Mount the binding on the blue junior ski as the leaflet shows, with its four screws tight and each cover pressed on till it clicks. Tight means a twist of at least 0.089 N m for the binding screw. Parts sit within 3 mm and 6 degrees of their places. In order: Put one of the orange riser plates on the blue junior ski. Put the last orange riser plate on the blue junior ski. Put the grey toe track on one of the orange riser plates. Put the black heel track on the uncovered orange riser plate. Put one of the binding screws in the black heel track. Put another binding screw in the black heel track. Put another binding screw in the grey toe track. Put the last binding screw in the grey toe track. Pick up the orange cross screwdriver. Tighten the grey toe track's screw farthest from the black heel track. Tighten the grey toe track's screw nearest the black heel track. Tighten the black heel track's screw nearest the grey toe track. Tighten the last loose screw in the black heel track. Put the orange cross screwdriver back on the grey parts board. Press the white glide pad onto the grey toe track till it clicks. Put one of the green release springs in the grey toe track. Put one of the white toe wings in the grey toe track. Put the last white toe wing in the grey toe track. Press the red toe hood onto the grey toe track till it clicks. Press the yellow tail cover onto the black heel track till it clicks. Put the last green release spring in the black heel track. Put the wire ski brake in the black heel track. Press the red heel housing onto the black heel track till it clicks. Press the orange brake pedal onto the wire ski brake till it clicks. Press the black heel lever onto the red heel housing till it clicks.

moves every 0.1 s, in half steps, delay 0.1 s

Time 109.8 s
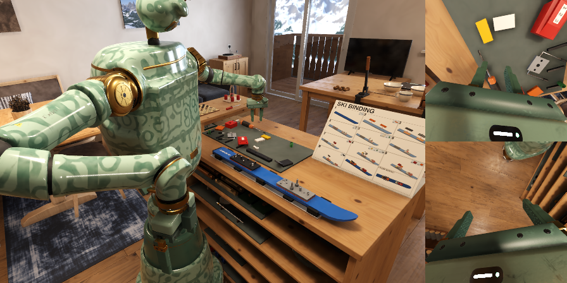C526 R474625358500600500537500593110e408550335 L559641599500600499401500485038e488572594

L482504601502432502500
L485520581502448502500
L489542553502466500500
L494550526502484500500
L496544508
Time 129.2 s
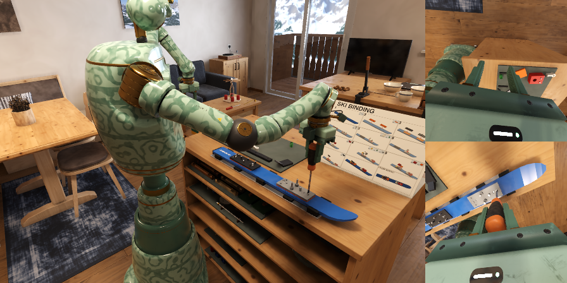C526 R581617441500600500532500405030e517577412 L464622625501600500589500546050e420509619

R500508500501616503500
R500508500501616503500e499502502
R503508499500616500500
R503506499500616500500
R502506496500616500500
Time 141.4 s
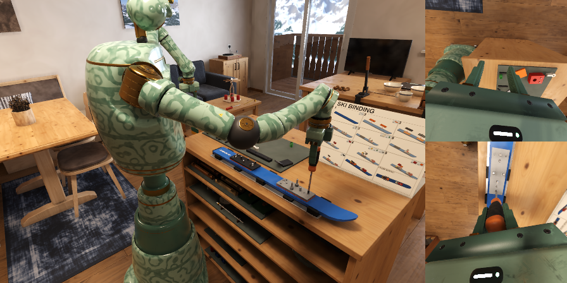C526 R581618440500600500563500578029e517574408 L464622625501600500589500546050e420509619

R498502499502606501500
R498496499502552501500
R500490500500490500500
R500488500500436500500
R498492499500402500500
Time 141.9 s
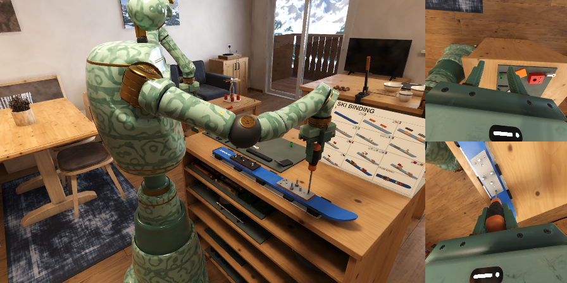C526 R581617440500600500590500544029e517572407 L464622625500600500589500546050e420509619

R498498499500390500500e497512510
R501500498501388498500
R500500500499388497500
R500498500498388499500
R500500500498388499500
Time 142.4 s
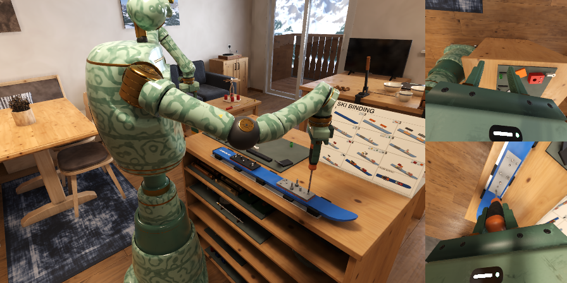C526 R581617440500600500508500600029e517574408 L464622625501600500589500546050e420509619

R500500500500388500500
R500500500500386500500
R500498500499386497500
R500498500499388497500
R500498500499388497500
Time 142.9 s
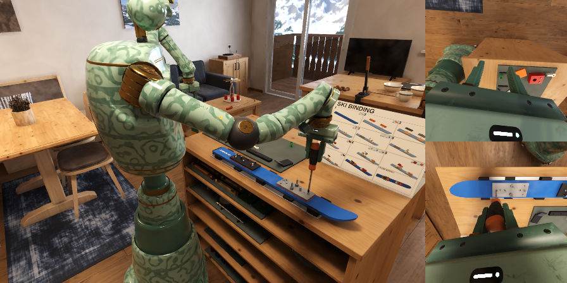C526 R581617440500600500416500555029e517575410 L464622625500600500589500546050e420509619

R499500502500388500500e499510511
R499498502500386500500
R500500500499386497500
R498498499499388497500
R497500501500388500500
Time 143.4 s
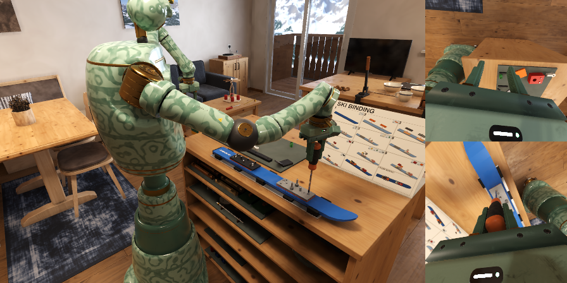C526 R581617440500600500412500453029e517577412 L464622625500600500589500546050e420509619

R499498502500386500500
R500498500501386498500
R498498499501388498500
R498500499499388497500
R497500501499394497500
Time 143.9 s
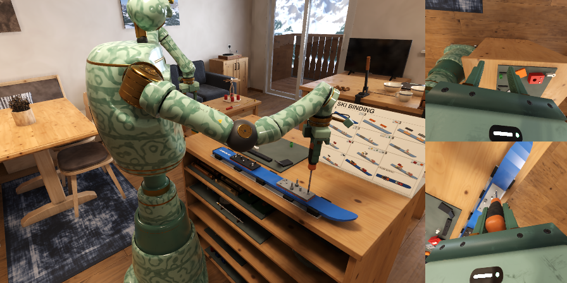C526 R581617440500600500499500400029e517578413 L464622625501600500589500546050e420509619

R498500499500434500500
R498502499
R500506500500496500500
R500512500
R498508499
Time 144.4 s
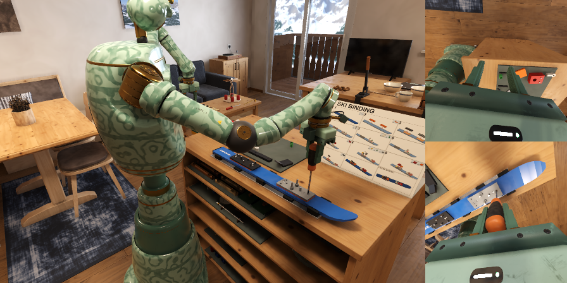C526 R581618440500600500538500408029e516579413 L464622625501600500589500546050e420509619

Re497508505
hold
hold
R500506500502550501500
R500506500502598501500
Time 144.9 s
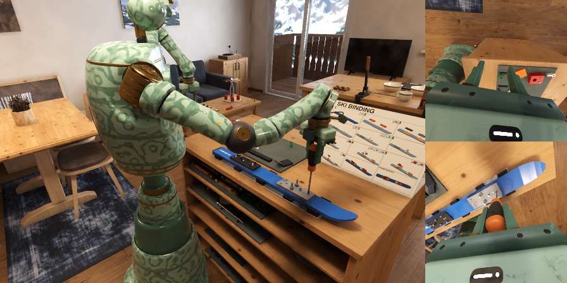C526 R581618440500600500534500406029e516580414 L464622625501600500589500546050e420509619

R500506500501616503500
R502506501501618503500
R500506500502618501500
R500506500502618501500
R501506498502618501500
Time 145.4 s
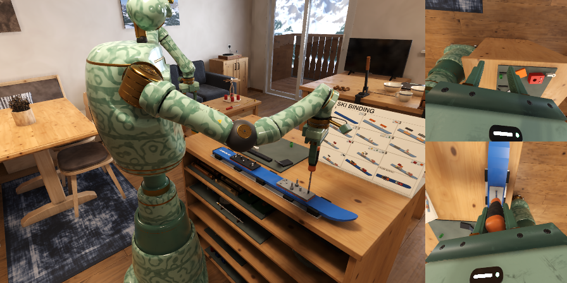C526 R581618440500600500433500425029e516579413 L464622625501600500589500546050e420509619

R500506500502618501500e497504501
R500506500500620500500
R500506500500620500500
R499506497502618501500
R499506497502618501500
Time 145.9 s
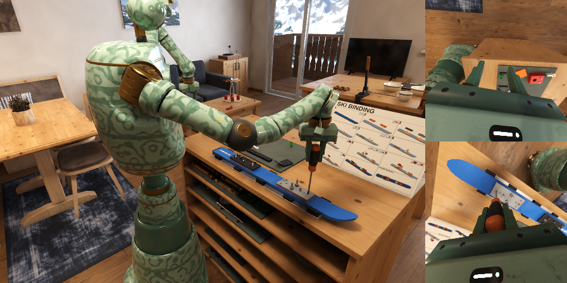C526 R581618440500600500403500526029e516578413 L464622625501600500589500546050e420509619

R500506500502618501500
R500506500500618500500
R498504499500618500500
R499504497502620501500
R499504497502618501500
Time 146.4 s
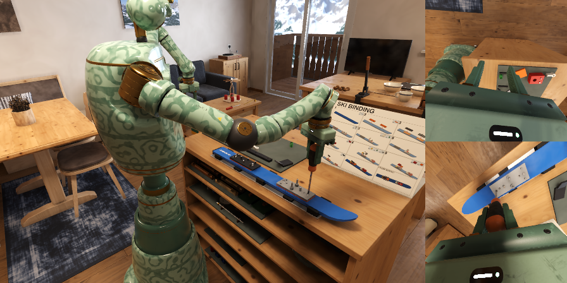C526 R581618440500600500479500598029e517577411 L464622625501600500589500546050e420509619

R498504499502618501500e499504497
R497504501500618500500
R499504502499618502500
R500504500502618501500
R498504499502608501500
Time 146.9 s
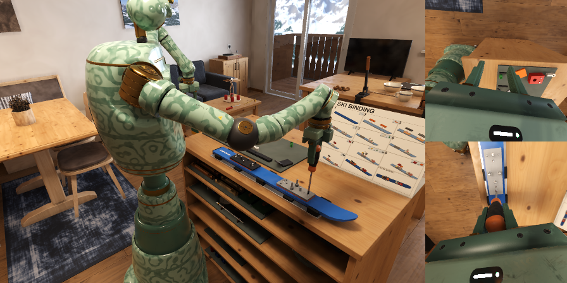C526 R581618440500600500578500563029e517576410 L464622625501600500589500546050e420509619

R498496499502554501500
R500490500500492500500
R500490500500438500500
R498494499500404500500
R498498499500390500500
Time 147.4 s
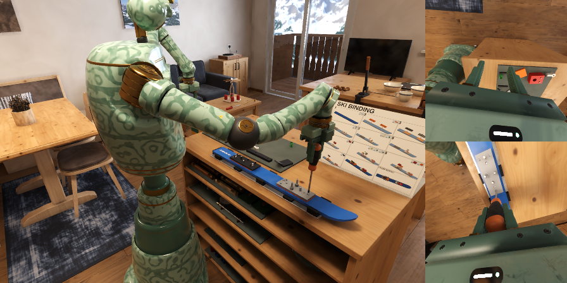C526 R581617440500600501580500560029e517575409 L464622625501600500589500546050e420509619

R500500500499388497500e500510509
R501500498499388497500
R500498500500386500500
R500498500500386500500
R500498500499388497500
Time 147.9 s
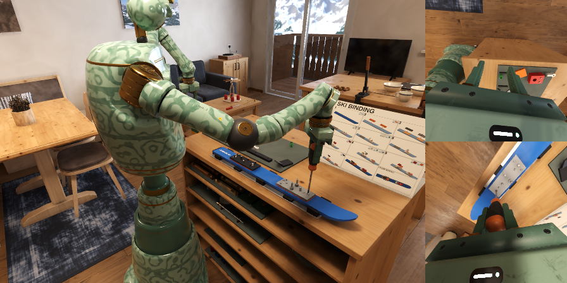C526 R581617440499600501486499599029e517576411 L464622625501600500589500546050e420509619

R500500500499388497500
R500500500498386499500
R500500500498386499500e499508511
R499498502500388500500
R499498502500388500500
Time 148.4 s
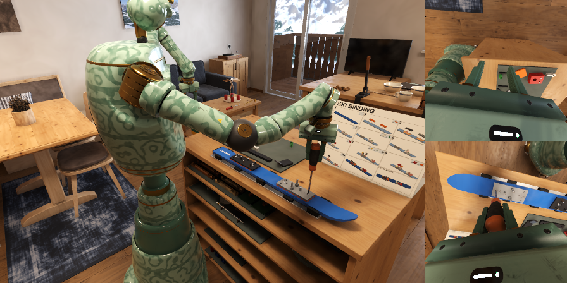C526 R582617440500600500407500536029e517578413 L464622625500600500589500546050e420509619

R500498500501388498500
R498500499501386498500
R498500499499386497500
R499498502499388497500
R499498502501388498500
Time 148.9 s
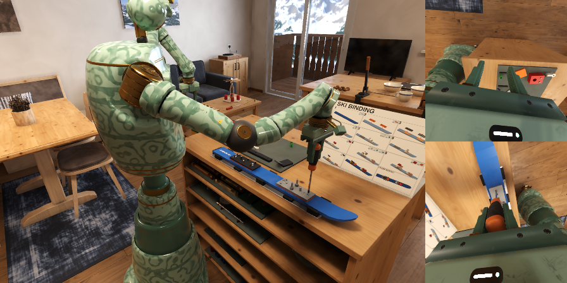C526 R581617440500600500424500435029e516579414 L464622625501600500589500546050e420509619

R498498499500386500500
R498500499500386500500e496508509
R498498499501388498500
R498500499499396497500
R498500499499434497500
